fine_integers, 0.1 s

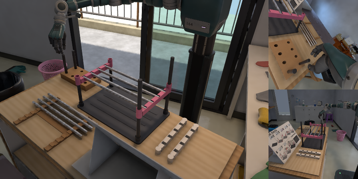R 515 -574 976, 0 0 -100, 86 50 0, 37, tips 15 21 124, 24 72 125, 6 72 125, -10 40 66, -22 39 60. Base. Camera 1190 453 1536, -65 -50 -58, -62 79 2
51463,-57380,97623,-15636,-27246,-11,3661,1479,2080,12424,2383,7241,12540,617,7240,12518,-999,4015,6595,-2155,3920,5963,0,0,0

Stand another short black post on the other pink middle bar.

51734,-57150,95803,-15558,-27248,-66,2568,1478,2655,12424,2383,6761,12540,617,6760,12518,-1001,4016,6560,-2116,3926,5923,3,-3,0
